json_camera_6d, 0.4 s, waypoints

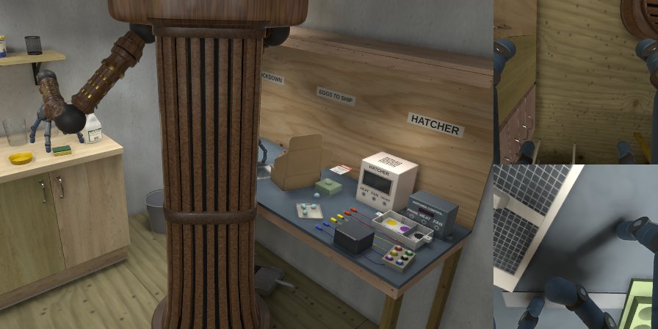R 15 -20 2435, -1 91 42, -20 -42 89, 106, tips 0 -151 153, 82 1 179, 0 -25 125, -82 -1 179. L -876 -114 1950, -3 91 42, 100 0 7, 195, tips 0 110 179, 110 0 179, 0 -110 179, -110 0 179. Base. Camera 1858, 3 -91 -42
{"right": {"position": [0.015, -0.020, 2.435], "rotation": [-0.981, 0.070, -0.183, -0.196, -0.415, 0.888], "gripper": 0.106, "thumb": [0.000, -0.151, 0.153], "index": [0.082, 0.001, 0.179], "middle": [0.000, -0.025, 0.125], "ring": [-0.082, -0.001, 0.179]}, "left": {"position": [-0.876, -0.114, 1.950], "rotation": [-0.063, -0.417, 0.907, 0.998, 0.002, 0.070], "gripper": 0.195, "thumb": [0.000, 0.110, 0.179], "index": [0.110, 0.000, 0.179], "middle": [0.000, -0.110, 0.179], "ring": [-0.110, 0.000, 0.179]}, "base": [0.000, 0.000, 0.000]}

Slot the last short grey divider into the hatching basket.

{"right": {"position": [-0.037, -0.015, 2.426], "rotation": [-0.980, 0.053, -0.192, -0.196, -0.412, 0.890], "gripper": 0.106, "thumb": [0.000, -0.151, 0.153], "index": [0.083, 0.000, 0.179], "middle": [0.000, -0.025, 0.125], "ring": [-0.078, -0.002, 0.180]}, "left": {"position": [-0.876, -0.114, 1.950], "rotation": [-0.063, -0.418, 0.906, 0.998, 0.002, 0.070], "gripper": 0.195, "thumb": [0.000, 0.110, 0.179], "index": [0.110, 0.000, 0.179], "middle": [0.000, -0.110, 0.179], "ring": [-0.110, 0.000, 0.179]}, "base": [0.000, 0.000, 0.000]}
